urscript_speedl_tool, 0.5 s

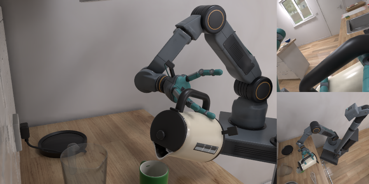R 202 228 690, 66 -1 -75, -43 82 -38, 125, tips 0 -79 147, 37 49 150, -60 39 149. Camera 497, 1 30 95, 100 -2 0

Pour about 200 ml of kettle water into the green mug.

speedl(in_tool([0.000, 0.000, 0.000, 0.00, 0.00, 0.00]), a=5)
rq_move(0)
set_thumb([0.000, 0.000, 0.000])
set_index([0.000, 0.000, 0.000])
set_middle([-0.001, -0.002, 0.000])
